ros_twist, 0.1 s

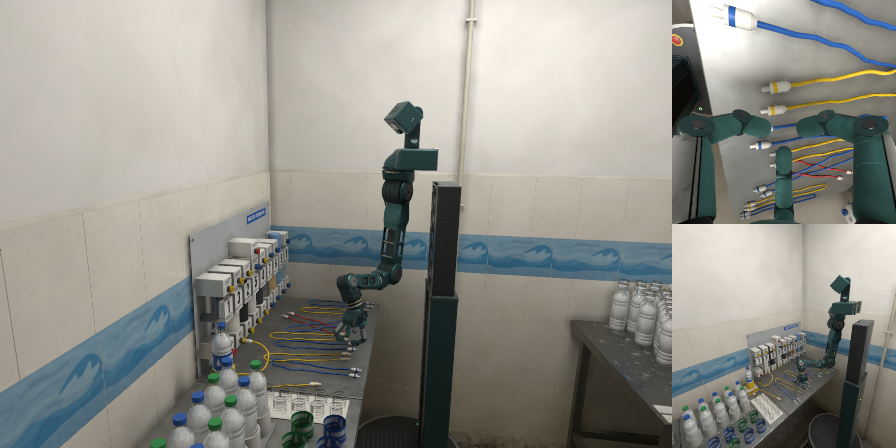R 260 226 78, 26 -17 -95, 87 -38 31, 30, tips 0 -24 136, 20 12 136, -20 12 136. Base. Camera 140 1747 849, 11 -97 -20, -99 -11 1

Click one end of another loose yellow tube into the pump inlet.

twist: {linear: {x: -0.018, y: -0.042, z: -0.058}, angular: {x: -0.04, y: 0.13, z: -0.17}}
gripper: {position: 0.030}
thumb: {thumb_x: 0.000, thumb_y: 0.000, thumb_z: 0.000}
index: {index_x: 0.000, index_y: 0.000, index_z: 0.000}
middle: {middle_x: 0.000, middle_y: 0.000, middle_z: 0.000}
cmd_vel: {linear: {x: 0.000, y: 0.000}, angular: {z: 0.00}}
